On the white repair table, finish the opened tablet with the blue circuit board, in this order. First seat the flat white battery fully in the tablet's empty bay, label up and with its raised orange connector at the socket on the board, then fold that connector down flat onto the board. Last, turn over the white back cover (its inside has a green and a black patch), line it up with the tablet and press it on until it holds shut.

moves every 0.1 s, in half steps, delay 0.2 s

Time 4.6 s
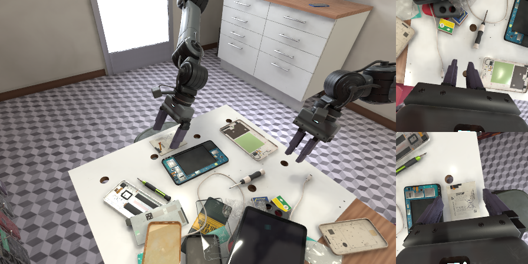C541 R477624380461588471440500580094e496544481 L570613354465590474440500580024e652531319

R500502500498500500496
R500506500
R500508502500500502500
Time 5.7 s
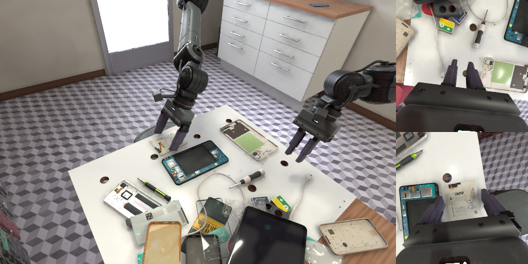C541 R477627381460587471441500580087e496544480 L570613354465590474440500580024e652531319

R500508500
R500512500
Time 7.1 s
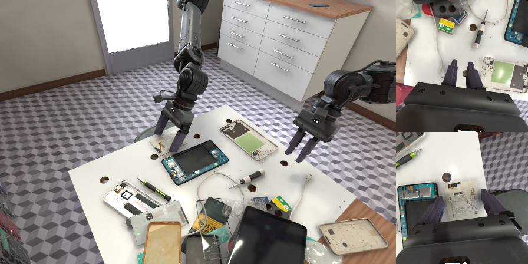C541 R477628381460587471441500580087e496544479 L570613354465590474440500580024e652531319

hold
R500500500500500500496
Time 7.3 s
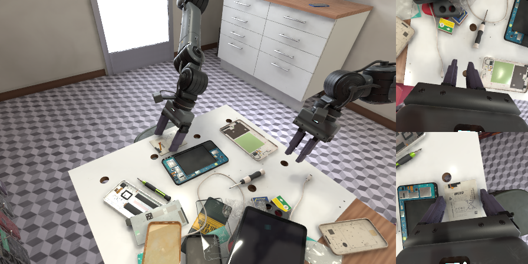C541 R477628381460587471441500580080e496544479 L570613354465590474440500580024e652531319

hold
R500498500500500500496
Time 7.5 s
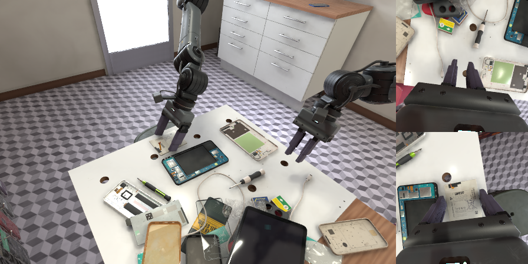C541 R477628381460587471441500580079e496544479 L570613354465590474440500580024e652531319

R502488498
R507478495500500500505
R520476484500502500500
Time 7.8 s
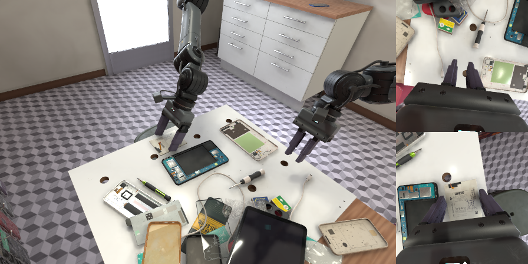C541 R477628381460587471441500580078e496544480 L570613354465590474440500580024e652531319

R535478472500504500500
R553484460500506500500
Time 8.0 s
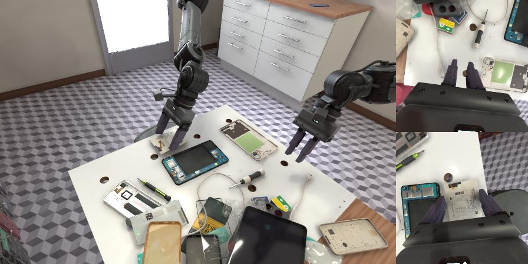C541 R477626380461587471441500580078e496544480 L570613354465590474440500580024e652531319

R564490451500506500500
R566498449500508500500
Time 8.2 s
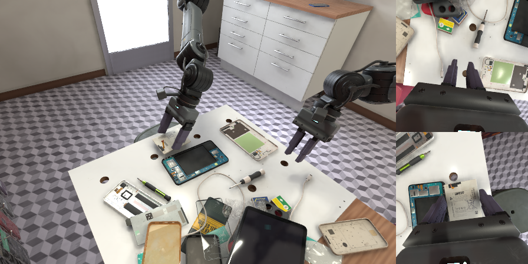C541 R480624378460587471441500581078e497545478 L569613354465590474440500580024e652531319

R560504452500508500500
R547508461
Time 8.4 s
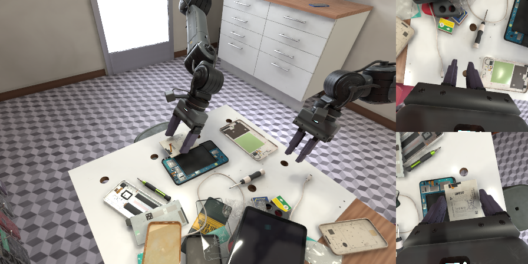C541 R488622372459587472444500583078e499546472 L570613354465590474440500580024e652531319

R531510473500502500500
R515510490
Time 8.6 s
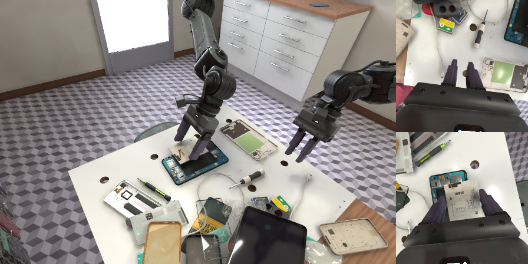C541 R495623366459587474447500585078e501548466 L570613354465590474440500580024e652531319

R504508498
hold
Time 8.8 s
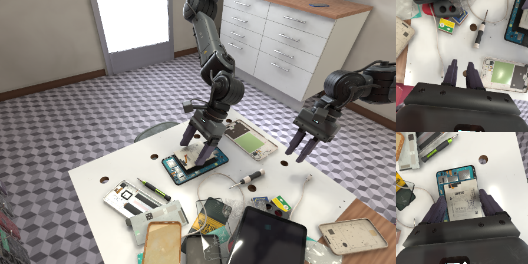C541 R499624363458587474447500585078e503548462 L570613354465590474440500580024e652531319

hold
hold
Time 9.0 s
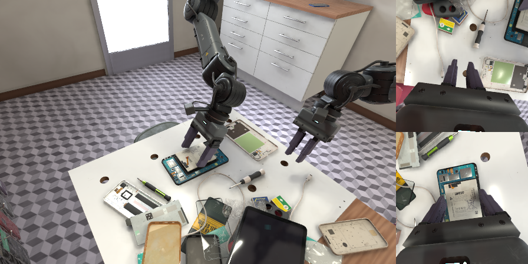C541 R499625363458587474447500585078e503548461 L570613354465590474440500580024e652531319

R502504498502502502500
R502506498
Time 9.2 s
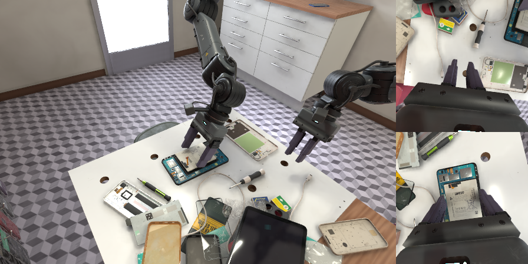C541 R499625363458587474447500585078e503548461 L570613354465590474440500580024e652531319

R502506498
R498506500
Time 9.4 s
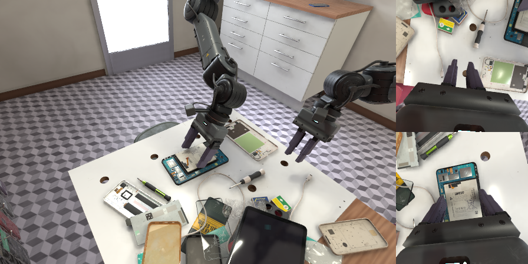C541 R500625363457587475448499585078e503548460 L570613354465590474440500580024e652531319

R498504500
R500504500500500500510
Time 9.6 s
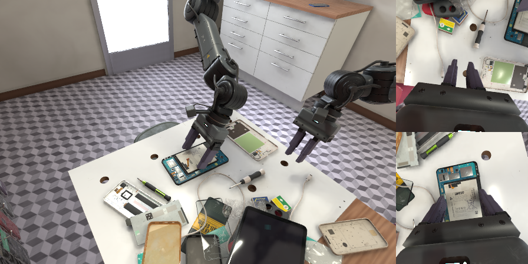C541 R500626362457587475448499585078e504548459 L570613354465590474440500580024e652531319

R502502500500500500509
hold
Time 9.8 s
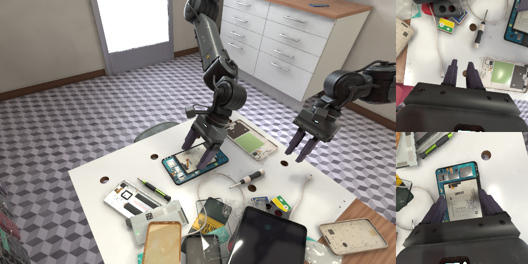C541 R500627362457587475448499585078e504548459 L570613354465590474440500580024e652531319

hold
hold
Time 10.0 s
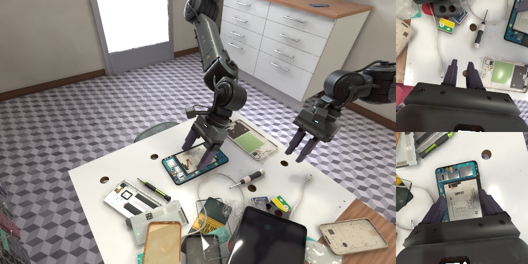C541 R500627363457587475448499586085e504548459 L570613354465590474440500580024e652531319

R500494500
R500488500500500500496
